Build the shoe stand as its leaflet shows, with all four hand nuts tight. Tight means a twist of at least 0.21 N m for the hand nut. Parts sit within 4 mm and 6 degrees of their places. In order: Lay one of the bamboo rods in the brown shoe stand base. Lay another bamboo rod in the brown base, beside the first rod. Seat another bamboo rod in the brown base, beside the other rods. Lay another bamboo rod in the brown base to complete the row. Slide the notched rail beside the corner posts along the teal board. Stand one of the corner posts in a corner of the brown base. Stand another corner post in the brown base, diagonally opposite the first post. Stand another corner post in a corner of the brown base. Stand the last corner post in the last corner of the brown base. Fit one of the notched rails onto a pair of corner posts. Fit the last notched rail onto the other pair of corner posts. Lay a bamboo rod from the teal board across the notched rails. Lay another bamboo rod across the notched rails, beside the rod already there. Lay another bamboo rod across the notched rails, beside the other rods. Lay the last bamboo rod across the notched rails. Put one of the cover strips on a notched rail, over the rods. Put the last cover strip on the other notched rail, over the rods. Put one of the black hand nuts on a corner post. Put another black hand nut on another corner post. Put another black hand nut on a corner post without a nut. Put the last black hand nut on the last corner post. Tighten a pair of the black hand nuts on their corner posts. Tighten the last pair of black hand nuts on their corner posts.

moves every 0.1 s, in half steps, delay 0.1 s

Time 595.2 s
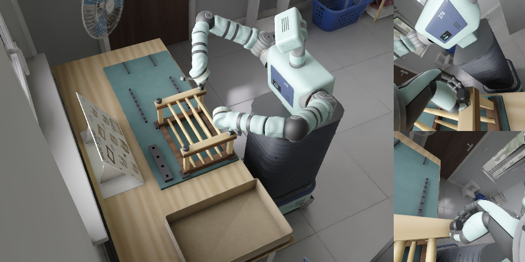C549 R514814597500600500532500595020t512523604i518556605m503557605e519752643 L548814527499600500446500416020t513477604i518444605m503445604e596749479

R504498503500612500500t503518495 L502498502498614500500e443480579
R504498503500612500500 L502496502496614499500
R504498503500612500500 L504496503496614501500
R504498503500614500500 L504496503498616502500
R504498501498614502500 L504496501498616500500
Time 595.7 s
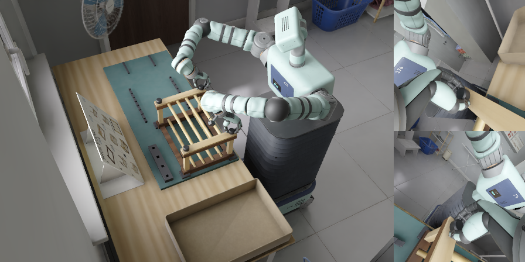C549 R514814597500600501600500507020t512524604i518556605m503557605e517774662 L548814528500600501402500518020t513477604i518443605m503445604e582742501

R504498499498614502500 L504496499498614500500
R504498499500614500500 L504496499498614502500
R504498499500614500500 L505496497498616502500
R502498498498612502500 L505496497498614502500
R503498496497612504500 L503496496500614500500
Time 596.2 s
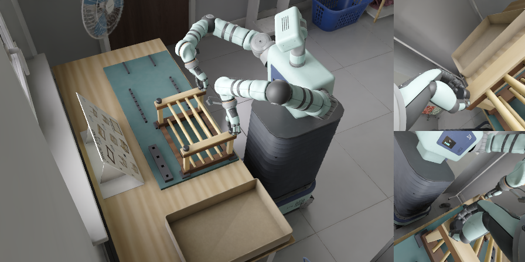C549 R514814598501600502562501421020t512524604i518556605m503557605e526779680 L548814528501600500460500592020t513477604i519443605m503445604e585733507

R505498497500606502500 L502496498500608500500
R505496497498566502500 L502496498500568500500
hold
hold
hold
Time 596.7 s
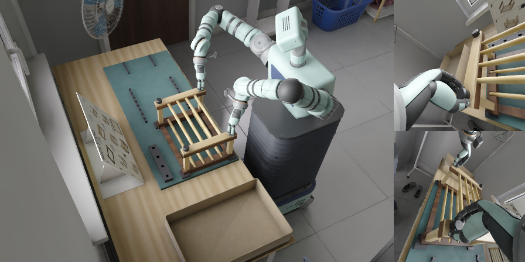C549 R515814597501600500494501400020t513524604i518556605m503556605e535773690 L549814528501600499531501595020t513477604i519443605m503445604e592728502

hold
hold
L505496497
hold
L504496499
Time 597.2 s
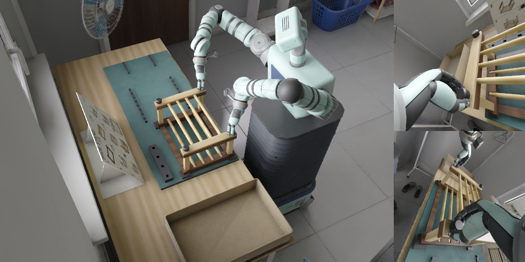C549 R515814597500600500495500400020t513524604i518556605m503556605e535773690 L548814527501600499531501595020t513477604i519443605m503445604e593728502

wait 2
R502496498t501509498i500494499m500497499 Lt501492498i499507498m500502499
R502496498500492500500t499500500i500499500m500499500 L502494498500492500500t501500500i500501500m500501500
R502496498502452500500t500499500i500501500m500501500 L502494498500452502500t500501500i500499500m500499500
R502496500502408500500t500499500i500502500m500502500 L502496498500408502500t500501500i500498500m500498500
R500498500500390500500t500499500i500502500m500503500 L502498500500390500500t500501500i500498500m500497500
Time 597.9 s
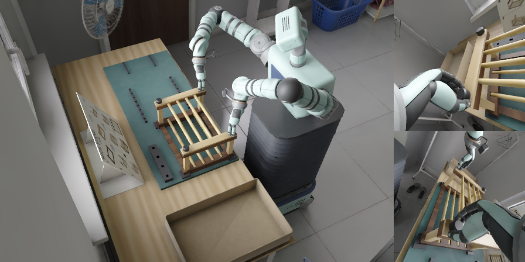C549 R515814597500600501510501401023t513521605i518557605m503557605e533775688 L549814527500600499516501599023t513479604i519442606m503444605e591728504

R500498500498386500500t500498500i500503500m500503500 L502498500502388500500t500502500i500497500m500497500
R502496498500384500500t499495500i500505500m500504500 L502498498500386502500t500503500i500496500m500497500
R505496497502384500500i500505500 L504498499500386502500t500503500i500497500
R506496497502386500500i500503500m501502500 L504498499500388500500i500499500m500498500
R506496499502386500500i500499500 L504498499502388500500i499500500
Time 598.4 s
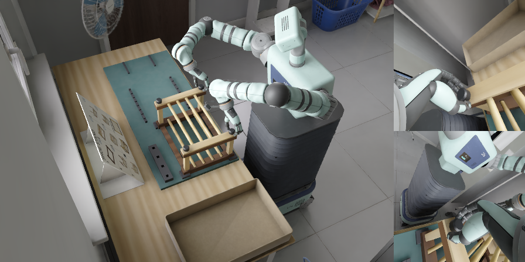C549 R514814597500600499596500472033t513517605i518564605m503562605e518777665 L548814528500600499414500552031t512482604i519438606m503440605e582740503

R504496501502386500500 L502498498502388502500m500498501
R502494500502386502500 L502498498500388502500t500501500e520534438
R502494500502386502500 L504498499500386500500
R504496501502386502500 L504498499502386502500
R504496501502386502500 L504498499502388502500
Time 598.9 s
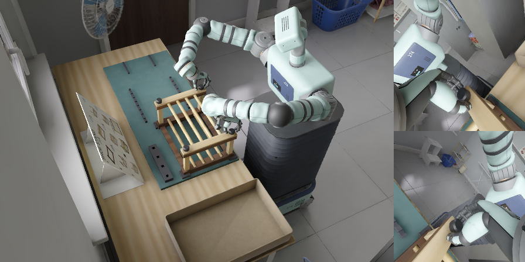C549 R514814597501600499578500563033t512516605i518562605m504562605e516763650 L548814528500600499409500458033t512483604i518438606m503438605e587747489

R502494500502386502500 L504498499502388502500e565510436
R502496502502386502500 L502498498502386502500
R502496502500386502500 L502496500501384504500
R502496502500386502500 L502496502501386504500e579472470
R502496502500394502500 L504494503502396502500
